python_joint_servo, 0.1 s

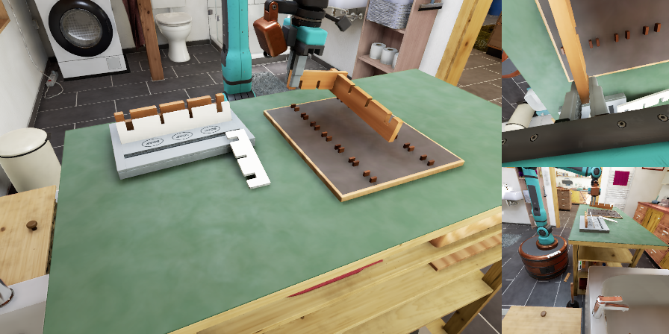R joints -23 -7 106 -9 80 90, 560 172 965, 6 -14 -99, 91 41 0, 12. Base. Camera 1261 112 1253, -79 -4 -62, -5 100 0
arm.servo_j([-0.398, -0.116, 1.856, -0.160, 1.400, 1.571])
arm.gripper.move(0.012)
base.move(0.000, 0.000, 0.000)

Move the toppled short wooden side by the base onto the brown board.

arm.servo_j([-0.357, -0.109, 1.878, -0.036, 1.373, 1.510])
arm.gripper.move(0.000)
